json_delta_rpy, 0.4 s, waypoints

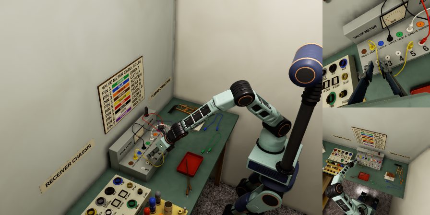R 573 375 145, 57 11 -81, -2 -99 -14, 23. Base. Camera -104 1265 1226, 47 -68 -56, -83 -56 0

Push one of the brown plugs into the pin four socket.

{"arm": {"position": {"x": -85.7, "y": -21.3, "z": -16.4}, "rotation": {"roll": 8.3, "pitch": 22.4, "yaw": -11.3}}, "base": {"forward": 0.0, "left": 0.1, "turn_left": 0.0}}
